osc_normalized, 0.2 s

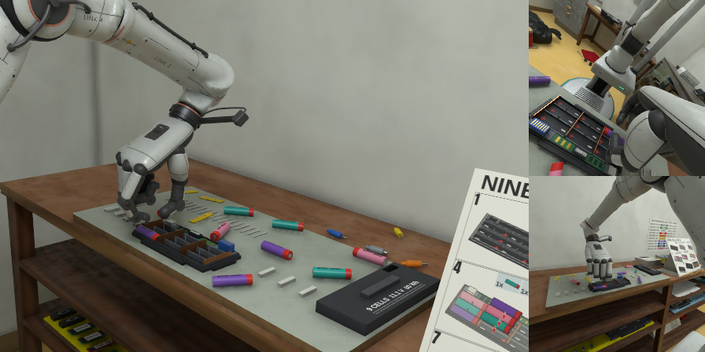R 519 76 58, -3 2 -100, -100 7 3, 10, tips 24 44 155, 25 89 157, 9 62 105, -14 57 93, -30 55 84. Base. Camera -110 -701 437, 74 61 -28, 64 -76 5

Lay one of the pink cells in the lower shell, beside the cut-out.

[0.088, -0.126, 0.030, 0.006, -0.007, 0.309, 0.86, 0.000, 0.000, 0.000, 0.000, 0.000, 0.000, 0.000, 0.000, 0.000, 0.000, 0.000, 0.000, 0.000, 0.000, 0.000, 0.000, 0.000, 0.000]
